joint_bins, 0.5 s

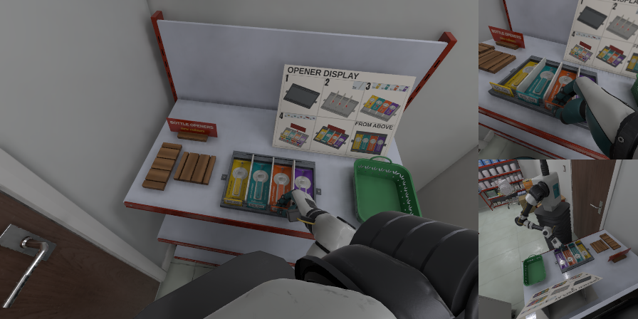R joints -49 23 127 -15 -33 80, 256 -285 891, 35 35 -87, 79 -61 7, 0, tips 15 40 124, 23 53 124, 6 53 125, -10 43 56, -22 41 51. Torso joints 446. Base. Head -27 53. Camera 54 -38 1540, 53 -27 -80, -46 -89 0

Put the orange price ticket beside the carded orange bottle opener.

127 128 129 128 127 129 35 127 111 132 129 140 130 129 142 131 128 127 129 128 127 129 128 128 128 128 128 128
